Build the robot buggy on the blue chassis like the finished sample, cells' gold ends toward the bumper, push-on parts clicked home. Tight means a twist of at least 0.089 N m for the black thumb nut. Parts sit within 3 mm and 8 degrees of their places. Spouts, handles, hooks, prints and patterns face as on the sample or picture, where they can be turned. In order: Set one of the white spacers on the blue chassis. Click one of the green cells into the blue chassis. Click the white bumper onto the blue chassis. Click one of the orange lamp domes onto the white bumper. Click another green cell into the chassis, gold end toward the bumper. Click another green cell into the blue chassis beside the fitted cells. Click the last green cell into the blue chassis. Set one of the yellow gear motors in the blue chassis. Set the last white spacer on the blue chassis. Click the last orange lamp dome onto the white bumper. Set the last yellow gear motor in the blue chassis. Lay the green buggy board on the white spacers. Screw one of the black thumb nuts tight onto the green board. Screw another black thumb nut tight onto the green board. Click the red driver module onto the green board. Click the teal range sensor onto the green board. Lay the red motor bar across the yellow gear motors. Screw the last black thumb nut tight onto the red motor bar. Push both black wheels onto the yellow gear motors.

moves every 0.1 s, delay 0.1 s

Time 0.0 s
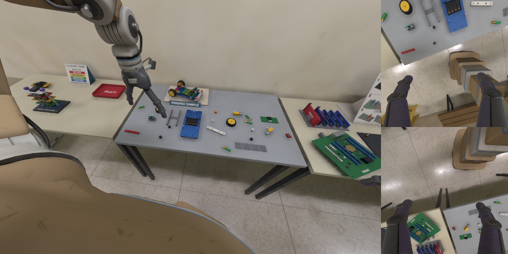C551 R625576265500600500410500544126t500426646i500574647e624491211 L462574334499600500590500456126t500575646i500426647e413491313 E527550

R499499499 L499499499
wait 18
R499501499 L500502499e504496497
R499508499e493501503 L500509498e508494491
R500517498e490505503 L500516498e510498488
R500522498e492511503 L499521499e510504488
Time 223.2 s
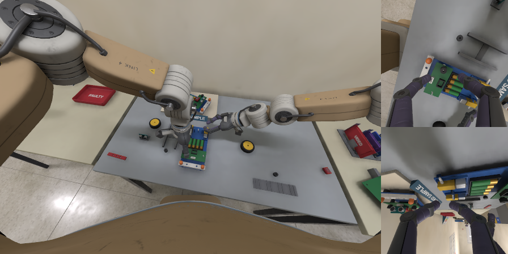C555 R521621340435569533454500411018t500483646i500517646e606539296 L493617310500600500471500596053t500535646i500465647e448517300 E500554

B517536446
B515534450
B511525463
B506512482
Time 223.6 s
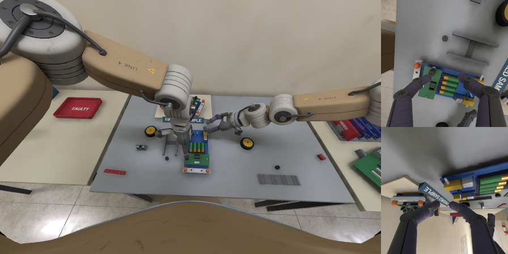C555 R522621340436569533454500411018t500483646i500517646e608539294 L494617310501600499471501596053t500535646i500465647e450517300 E500554

hold
hold
hold
hold
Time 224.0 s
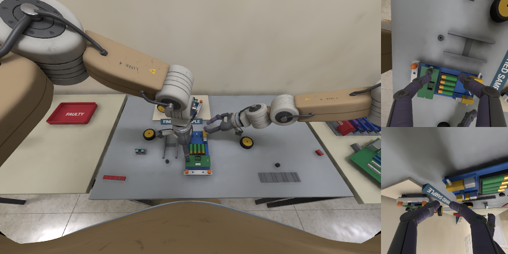C555 R521621340435569533454500411018t500483646i500517646e607539295 L494617309500600500471500596053t500535646i500465647e449517299 E500554

hold
hold
hold
R507499495t500496500i500504500 L491497499
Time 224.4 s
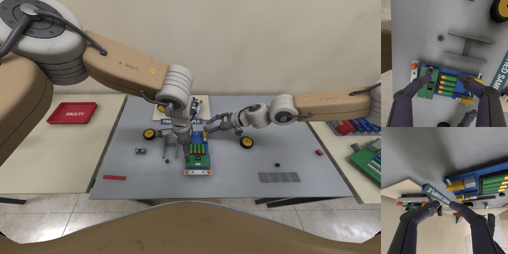C555 R521621340436569533454500411018t500483646i500517646e607539295 L494617310500600500471500596053t500535646i500465647e449517299 E500554

R515499490501498498500 L480496499
R525500484504493492500 L468494499
R534501479506488487500e520491487 L458492499
R539501477507483483500e521491485 L453492499
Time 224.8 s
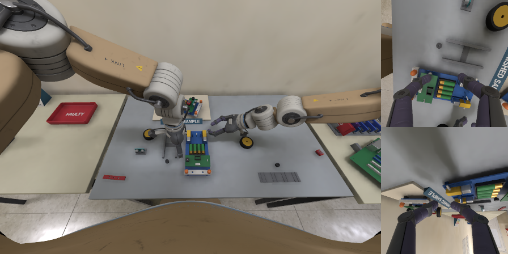C555 R528621336438571532458504409025t500479646i500520646e612537292 L486615310500600500471500596053t500535646i500465647e441515300 E500554

R541501476507480480500e518489486 L451492499
R543501475507477478500e515490487 L449491499
R542501475506475478500e512489489 L449491499
R542502476505474479500e509489491 L450491499
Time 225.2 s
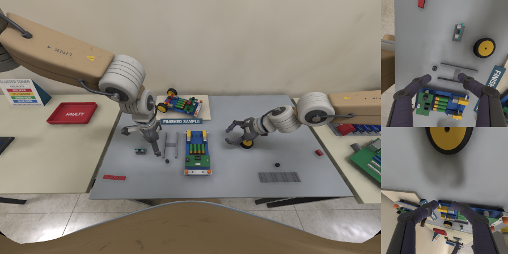C555 R547623326451584525489523403025t500479646i500521646e622533285 L465612309501600500471500596053t500535646i500465647e421511299 E500554

R543502476503473479500e508490492 L450491500500500501500
R543501476502473480500e507493492 L452491500
R542501476501473481500e507496492 L456492499e462503483
R542502476499472482500e505496494 L468494499e471507487
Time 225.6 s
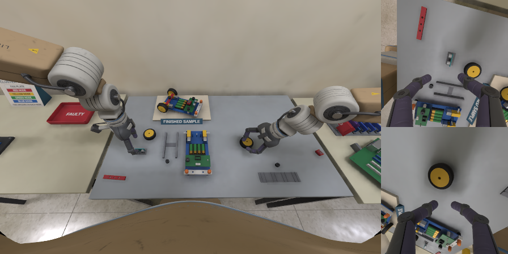C555 R569625315473595514540525412026t500479646i500521646e628529279 L441609309501600500471500596053t500535646i500465647e398508290 E500554

R543503475497472482500e504499494 L478496499e483504491
R543502476496473484500 L489497500
R541503477496475486500
R534504481496483490500e507505492 L500499499
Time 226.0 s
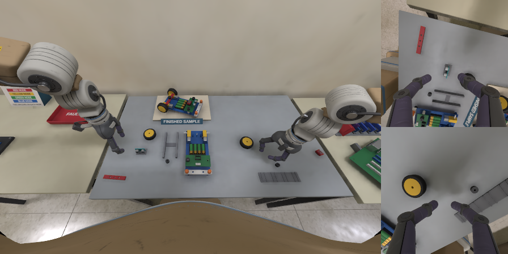C555 R586626306490599505573510433026t500479646i500521646e631528276 L433607309501600500471500596053t500535646i500465647e393509287 E500554

R526505485497491494500
R518508489499496497500
R509510494
R503507496
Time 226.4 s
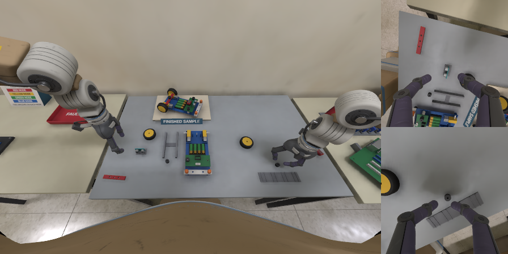C555 R599629299500600500584500446026t500479646i500521646e634531271 L433607309500600500471500596053t500535646i500465647e393509287 E500554

hold
hold
hold
R500504500 L508500502t500488500i500512499
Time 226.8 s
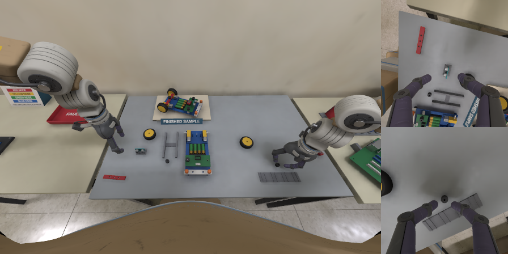C555 R599631299500600500584500446026t500479646i500521646e634531270 L433607309500600500471500596053t500535646i500465647e393509287 E500554

R500509500 L518502505501500498500
R500511500 L529505510502500493500t500488500i500513500
R500509499t500505500i500496500 L537507513504500488500t500489500i500512500
R499505499500500500500 L542507515505499484500t500497499i500504499
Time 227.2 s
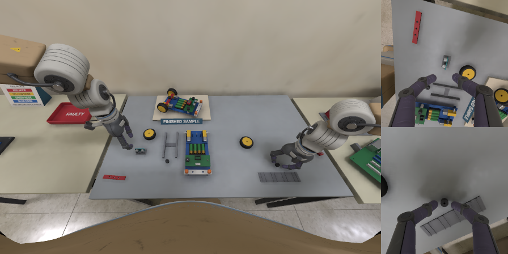C555 R599635299500600500584500446025t500479646i500521646e633533271 L443609313507600502471500596029t500523646i500477647e396511290 E500554

R499501499t500505500 L544507515506499481500t500489497i500515495e500520505
Rt500505500i500496500 L544508515506500480500t500498499i500503499e498521504
R499499499t500505500i500496500 L545508516506499480500t500491497i500513496
Rt500502500i500499500 L544508516506499481500t500502502i500497503
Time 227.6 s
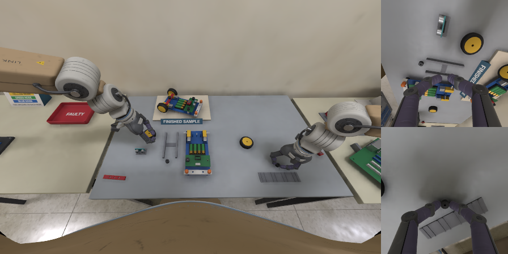C555 R599636299500600500584500446014t500486646i500517646e633534272 L466614322536593511470500595009t500514644i500488644e397522294 E500554

R499497499t500506497i500489496 L545508516506499481500t500496499i500506498
R497489499t500514493i500478490 L545509516506499480500t500504502i500495502
R492481499500498500500t500520489i500470484 L542509515506499481500i500496502
R476478500500490500500t500519490 L534509512505499485500t500503502
